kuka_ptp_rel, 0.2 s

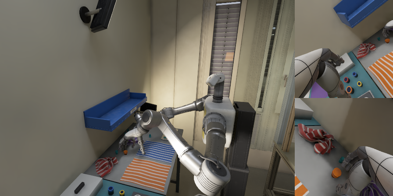R joints 65 16 -52 74 -148 71 -133, 699 105 74, 5 1 -100, 96 26 5, 49, tips 13 18 134, 25 83 135, 6 83 135, -11 84 132. L joints -1 85 23 133 77 -81 41, 489 466 315, 0 0 -100, -100 0 0, 104, tips 9 10 133, 25 -112 135, 7 -113 135, -11 -113 131. Torso joints 753. Base. Camera 159 1179 831, 31 -91 -28, -95 -32 -1

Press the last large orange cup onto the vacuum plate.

R: PTP_REL {A1 1.43, A2 -1.27, A3 -2.05, A4 -4.49, A5 0.97, A6 -3.21, A7 0.24}
R: GRIP(49.2)
L: PTP_REL {A1 -0.09, A2 -0.10, A3 -0.13, A4 0.12, A5 -0.23, A6 0.08, A7 0.06}
SET_torso({t1 1.6})
